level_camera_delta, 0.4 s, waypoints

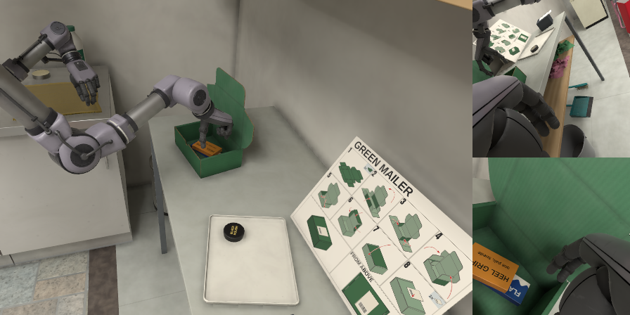R -31 594 911, 0 100 0, 69 0 72, 76, tips 15 1 124, 25 92 126, 5 92 126, -11 40 66, -27 38 59. L -510 593 1123, 9 99 -6, -73 10 67, 36, tips 15 -21 124, 23 -72 125, 5 -72 125, -11 -40 66, -27 -38 60. Base. Camera 722, 4 59 81, 100 -7 0

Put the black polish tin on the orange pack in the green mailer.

R541515357500526501501t500501500i500501500m500501500r500500499l500500499 L500500500500500500499t500501500i500500500m500499500r500500500l500500500 B500500500
